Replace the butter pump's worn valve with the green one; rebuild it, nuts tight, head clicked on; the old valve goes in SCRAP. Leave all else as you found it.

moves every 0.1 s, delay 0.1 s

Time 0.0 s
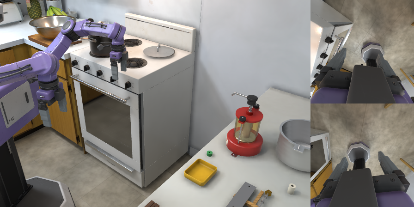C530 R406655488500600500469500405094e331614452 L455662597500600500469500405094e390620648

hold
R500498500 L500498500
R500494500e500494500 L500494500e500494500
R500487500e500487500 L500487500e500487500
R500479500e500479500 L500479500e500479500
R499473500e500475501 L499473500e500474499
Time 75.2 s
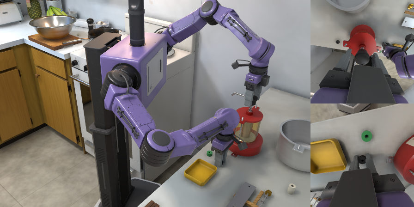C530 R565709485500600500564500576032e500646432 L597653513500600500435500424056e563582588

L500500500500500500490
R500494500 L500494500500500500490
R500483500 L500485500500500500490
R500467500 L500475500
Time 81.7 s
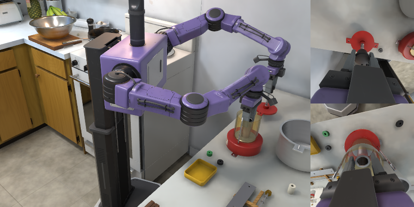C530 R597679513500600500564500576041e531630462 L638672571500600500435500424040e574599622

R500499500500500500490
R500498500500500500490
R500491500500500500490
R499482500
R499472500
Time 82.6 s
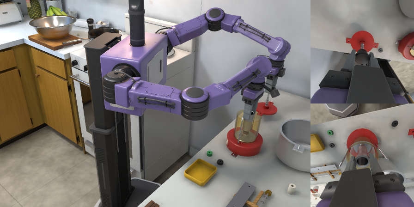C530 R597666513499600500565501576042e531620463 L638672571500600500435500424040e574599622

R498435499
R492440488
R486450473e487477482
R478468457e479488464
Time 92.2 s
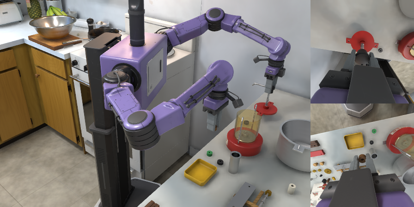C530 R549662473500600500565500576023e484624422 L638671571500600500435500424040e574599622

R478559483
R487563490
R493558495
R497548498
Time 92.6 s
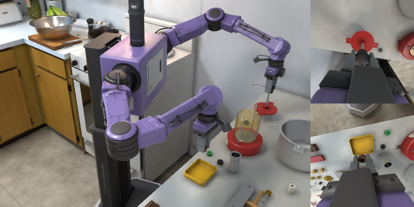C530 R543682469499600500565501576023e475630420 L638671571500600500435500424040e574599622

R499532500e497514501
R499517500
hold
hold
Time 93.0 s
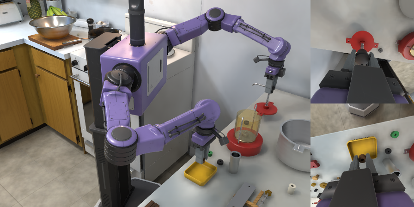C530 R543691469500600500565500576023e474634420 L638672571500600500435500424040e574599622

hold
R500508501
R500518502
R500527502
R500529501
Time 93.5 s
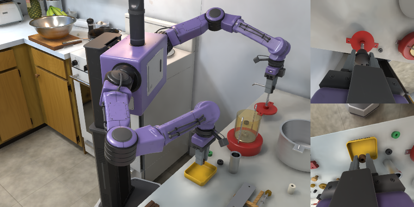C530 R543694469499600500565500576023e475635421 L638672571500600500435500424040e574599622

R500527501
R500522500
R500519500
R500516500
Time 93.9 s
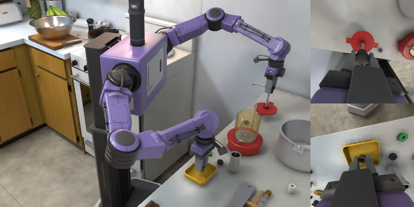C530 R543703469500600500565500576023e475638421 L638672571500600500435500424040e574599622

R499511500
hold
hold
hold
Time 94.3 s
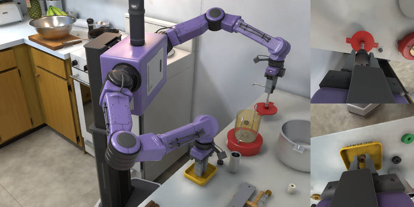C530 R543707469500600500565500576023e475639421 L638672571500600500435500424040e574599622

R500499500500500500515
hold
hold
hold
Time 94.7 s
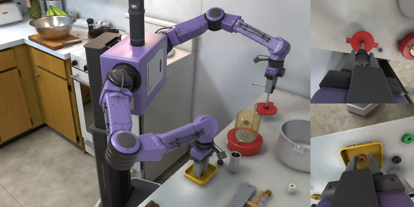C530 R543707469500600500565500576038e475639421 L638672571500600500435500424040e574599622

R500498500
R500488501
R500475502
R503460508
R507454517
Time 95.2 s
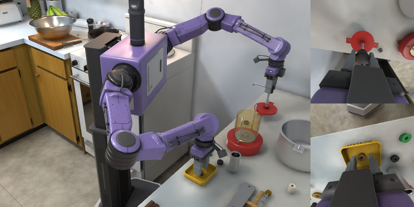C530 R543703469500600500565500576038e475638421 L638672571500600500435500424040e574599622

R515464535
R521482550e551507516
R526497559e560514524
R527504560
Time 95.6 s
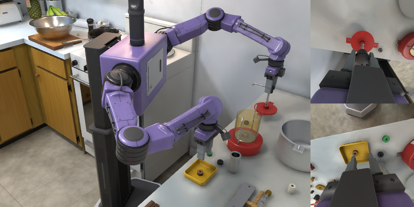C530 R549691481500600500565500576038e490637425 L638671571500600500435500424040e574599622

R522507551
R515509538
R508507521
R503504509
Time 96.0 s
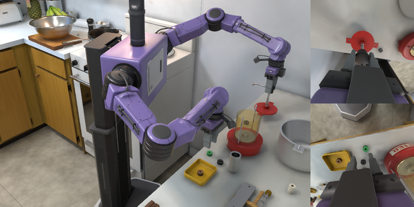C530 R556693498499600499565501576038e504640433 L639672571500600500435500424040e574599622

hold
hold
hold
R500508500500500500503
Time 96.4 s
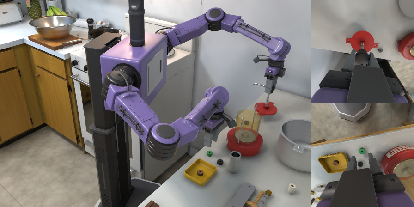C530 R557694499500600500565500576038e504641433 L638672571500600500435500424040e574599622

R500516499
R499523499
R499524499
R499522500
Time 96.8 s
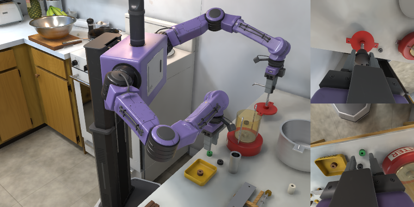C530 R557699499499600500565501576041e504642434 L638672571500600500435500424040e574599622

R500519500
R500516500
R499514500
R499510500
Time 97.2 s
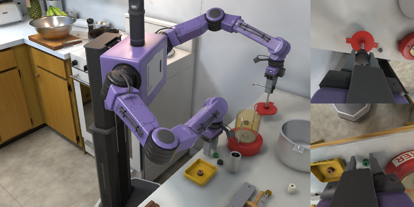C530 R557706499499600500565501576041e503646434 L638672571500600500435500424040e574599622

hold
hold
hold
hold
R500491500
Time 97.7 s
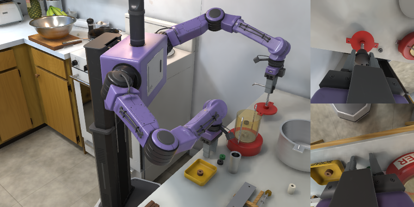C530 R557708499499600500565500576041e503647434 L638672571500600500435500424040e574599622

R500482500
R500471500
R499465500
R499466500e502488498
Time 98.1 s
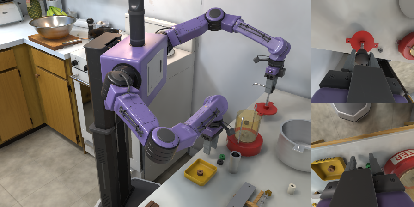C530 R557700499500600500565500576041e504643434 L638672571500600500435500424040e574599622

R500472500
R500483500
R500492500
hold
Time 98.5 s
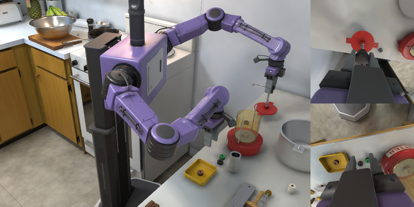C530 R557693499500600500565500576041e504640433 L638672571500600500435500424040e574599622

hold
R503501498500512500497
R506501497500524500500
R510502495500539500500
R513502494500548499500
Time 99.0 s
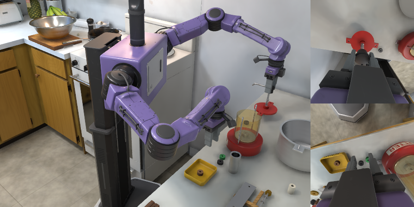C530 R558693498499600500577500564038e505642434 L638672571500600500435500424040e574599622

R514503493499553499500
R515502494499554500500
R515502493500555500500
R515502493500555500500
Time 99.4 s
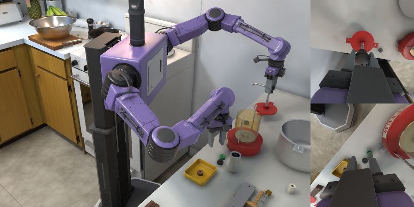C530 R563694496500600499600500509038e505646436 L638671571500600500435500424040e574599622

R515503493500555500500e501519509
R514505494500553500500e501518509
R510514495500540500500e499519509
R506523497499526499500
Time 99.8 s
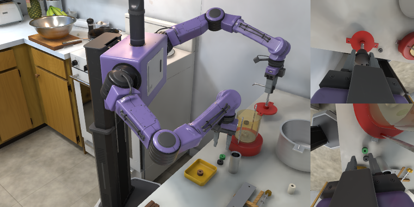C530 R568695494499600500589501454038e506650438 L638672571500600500435500424040e574599622

R502527499
R501525500
R500522500500501500500
R500519500
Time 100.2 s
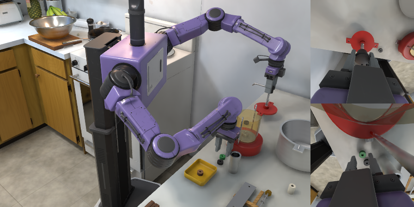C530 R569704493500600499576500435038e505657441 L638672571500600500435500424040e574599622

R499513500
hold
hold
hold
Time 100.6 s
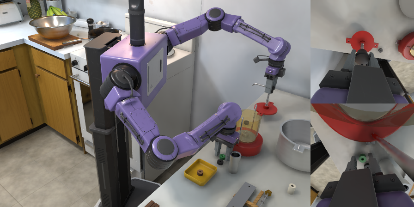C530 R569708493500600500576500435038e504658441 L638672571500600500435500424040e574599622

hold
hold
R500500499500500500462
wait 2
R499499500
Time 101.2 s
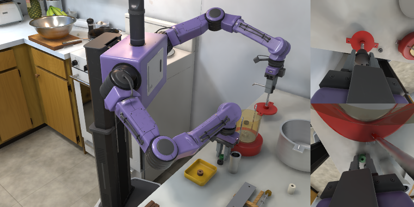C530 R569708493500600500576500435022e504658441 L638672571500600500435500424040e574599622

R499495500
R499487500
R500481500500499500500
R500480500500496500500
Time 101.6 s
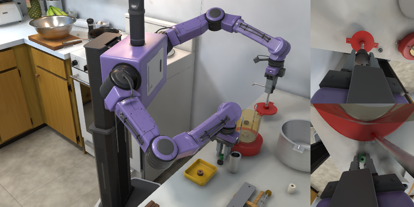C530 R569706493500600499576500435022e504657440 L638672571500600500435500424040e574599622

R500474501500490500500
R499463501500482500500
R500449501500473500500
R499439500500467500500
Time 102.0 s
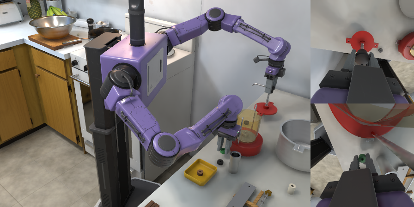C530 R569696493500600499584500446022e507649438 L638672571500600500435500424040e574599622

R500434501500464500500
R501432501500462500500
R506434505500460501500
R513436511500456501500
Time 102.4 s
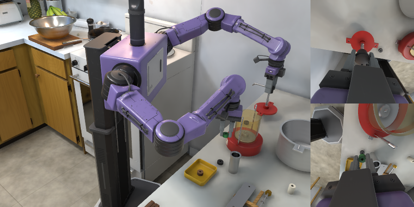C530 R570674493500600499599500485022e511634437 L638672571500600500435500424040e574599622

R524445520501454501500
R535456529501453500500
R544471535501455500500
R550483539500458499500
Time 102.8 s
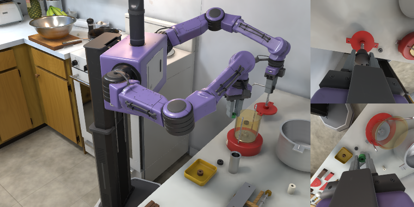C530 R578656500499600500593501538022e521619446 L638671571500600500435500424040e574599622

R548497538500464499500
R541510532500471498500
R529520522501480498500
R515526512501489499500
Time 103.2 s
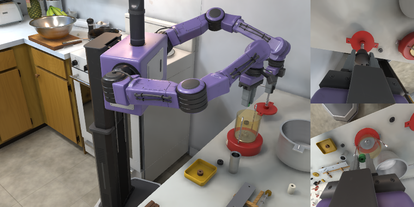C530 R594655512499600499570501571022e530615462 L639672571500600500435500424040e574599622

R506524504
hold
hold
R499501500
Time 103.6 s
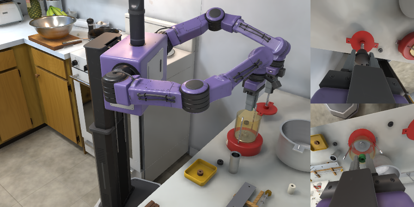C530 R597661514499600500565501576022e531618463 L638672571500600500435500424040e574599622

hold
hold
hold
hold
R500510499e500510499
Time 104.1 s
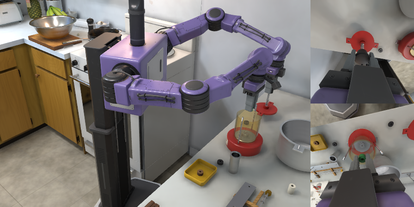C530 R597662514499600500565500576022e531618463 L638672571500600500435500424040e574599622

R500520499
R500532499
R500538499500500499500
R500542499
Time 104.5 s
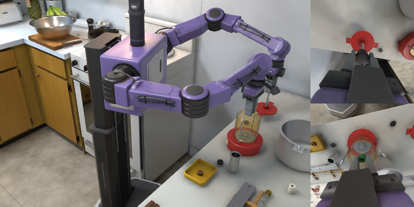C530 R597670513499600500565501576022e531624462 L638672571500600500435500424040e574599622

R499543499
R499538499
R499532500
R500524500
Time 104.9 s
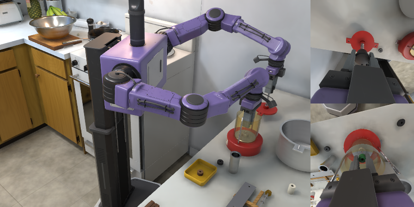C530 R597683513500600500565500576022e530631462 L638671571500600500435500424040e574599622

R500518500
R499514500
R499511500
R499508500
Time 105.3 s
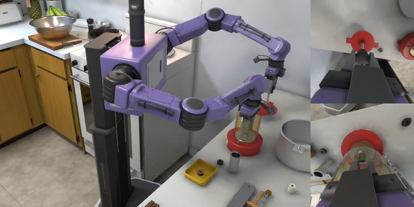C530 R597690513500600500565500576022e530635462 L638672571500600500435500424040e574599622

hold
hold
R500501500500500500513
hold
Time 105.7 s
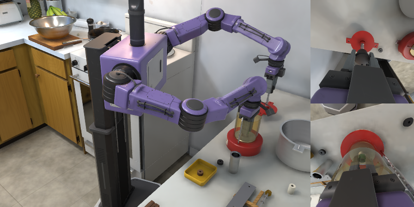C530 R597691513500600500565500576034e530636462 L638671571500600500435500424040e574599622

hold
hold
R499498500
R499488500
R499475500
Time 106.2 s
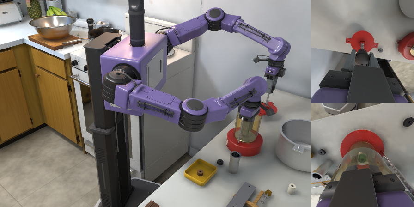C530 R597691513500600500565500576035e530636462 L638672571500600500435500424040e574599622

R500458500
R500446500
R499439500
R499437499
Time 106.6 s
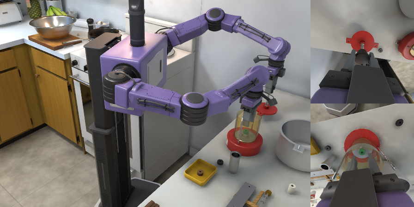C530 R597674513500600500565500576035e531626462 L638672571500600500435500424040e574599622

R496439495
R493444488
R484461471
R476480455e477492460
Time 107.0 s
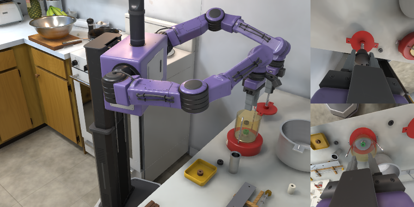C530 R596656511500600500565500576035e530617461 L638672571500600500435500424040e574599622

R470495442e469503449
R468502437e464507448
R467506437
R468512441
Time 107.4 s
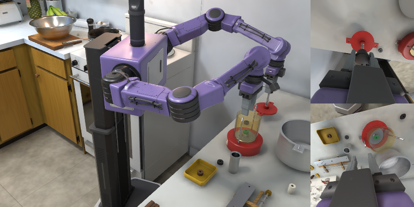C530 R585654490501600500565499576035e517616442 L638671571500600500435500424040e574599622

R472524450
R478538460
R486549475
R493553487
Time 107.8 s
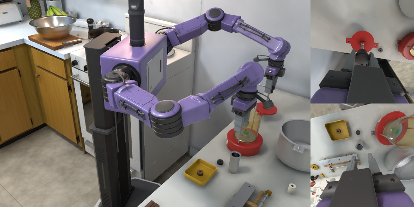C530 R577665475500600500565500576035e505622432 L638671571500600500435500424040e574599622

R497548496
R499539499
R499524500
hold
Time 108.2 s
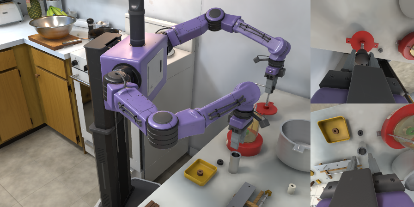C530 R576679474500600500565500576035e504629431 L638672571500600500435500424040e574599622

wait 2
R500500500
hold
R500506500500500500519
R500516500
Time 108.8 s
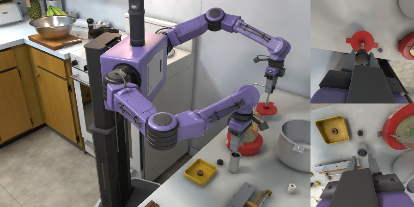C530 R576680474500600500565500576038e504629431 L638672571500600500435500424040e574599622

R500524500
R500527500e500516502
R500525500
R500523500
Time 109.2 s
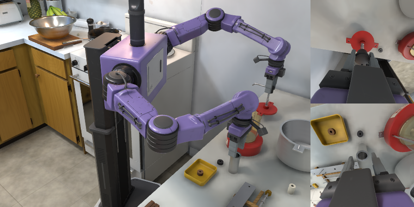C530 R576687474500600500565500576054e504634431 L638671571500600500435500424040e574599622

R499517500
R499510500
hold
hold
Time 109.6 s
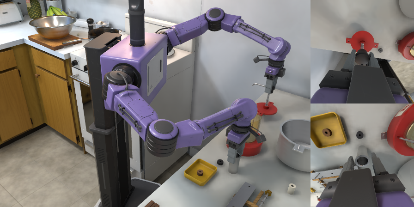C530 R576693474500600500565500576054e504636432 L638672571500600500435500424040e574599622

hold
R500500500500500500460
R500500500500500500460
R500500500500500500460
R500500500500500500490
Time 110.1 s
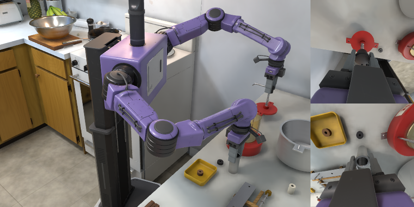C530 R576693474500600500565500576042e504636432 L638671571500600500435500424040e574599622

R500498500500500500490
R499488500500500500490
R499475500
R499456500
R500442500
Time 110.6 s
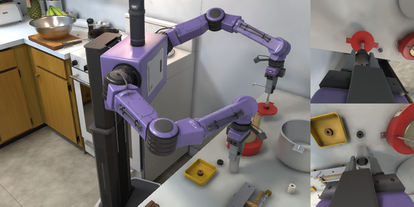C530 R576687474500600500565500576042e504633431 L639672571500600500435500424040e574599622

R500433501
R500431501
R500431501
R500432503
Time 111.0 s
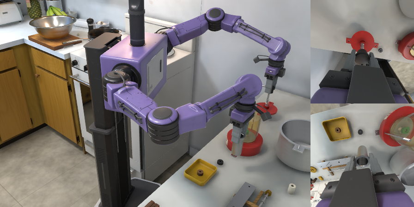C530 R576664474500600500565500576042e505621432 L638672571500600500435500424040e574599622

R504434511e512468513
R509439521e518469520
R517452535
R523467547
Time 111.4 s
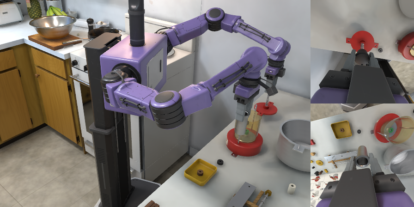C530 R579643480499600500566500576042e510610437 L638671571500600500435500424040e574599622

R527482556
R529492560
R530498561
R529503559
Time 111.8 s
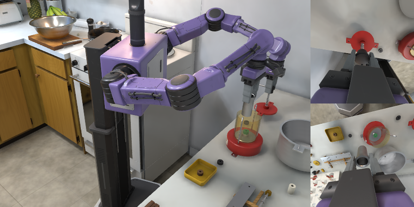C530 R589639499499600500565501576042e523606453 L638672571500600500435500424040e574599622

R524515549
R518527537
R510538521
R504543508
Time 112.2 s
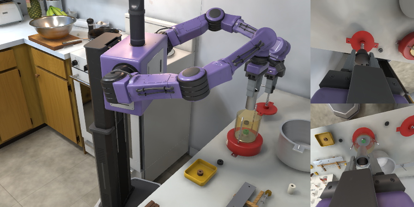C530 R597646513499600499565501576042e530609465 L639672571500600500435500424040e574599622

R500545501
R499544499
R499539500
R499532500
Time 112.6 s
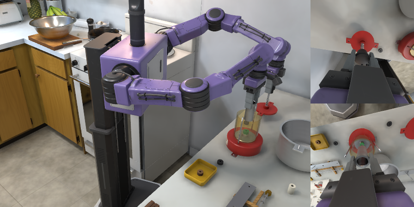C530 R597661514500600500565500576042e531618463 L638672571500600500435500424040e574599622

R499520500
hold
R499502500
hold
